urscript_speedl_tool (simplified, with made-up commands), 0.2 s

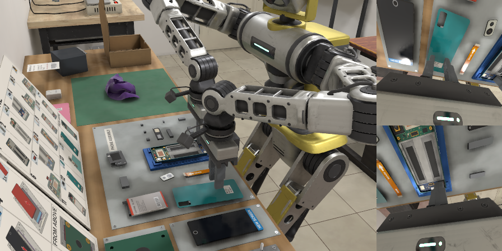R 38 565 912, -1 100 0, -31 0 95, 0. L 67 547 702, 0 100 0, -31 0 95, 23. Base. Camera 596, 0 50 87, 100 0 0

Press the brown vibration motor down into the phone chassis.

right: speedl(in_tool([-0.001, 0.002, 0.003, 0.00, 0.00, 0.00]), a=5)
right: rq_move(255)
left: speedl(in_tool([0.000, 0.000, 0.000, 0.00, 0.00, 0.00]), a=5)
left: rq_move(202)
set_base([0.000, 0.000, 0.00])
